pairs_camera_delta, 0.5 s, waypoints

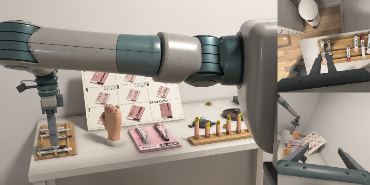R 523 -192 1230, -89 -1 45, 36 -62 70, 128. L -292 166 1134, 5 96 26, -23 -24 94, 20. Camera 498, -4 -96 -26

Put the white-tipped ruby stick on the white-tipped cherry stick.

R: position x=+0 y=+0 z=+0 rotation rx=+0.1 ry=+0.0 rz=+0.1 | L: position x=+0 y=+27 z=+7 rotation rx=+0.1 ry=-0.1 rz=+0.1
